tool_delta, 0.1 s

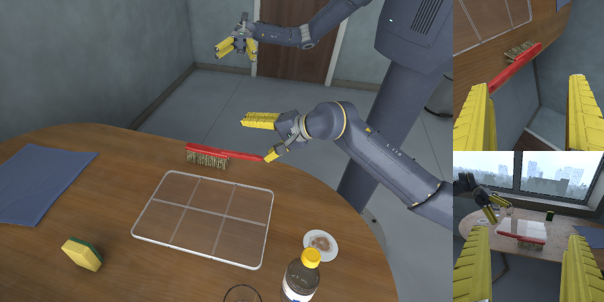R 22 374 931, -23 7 -97, -97 -2 22, 110. L 73 485 577, -71 57 43, -51 -82 24, 110. Camera 650, -2 68 73, 100 3 0

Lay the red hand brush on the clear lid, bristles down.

R500500500500500500501 L494508509501504540501
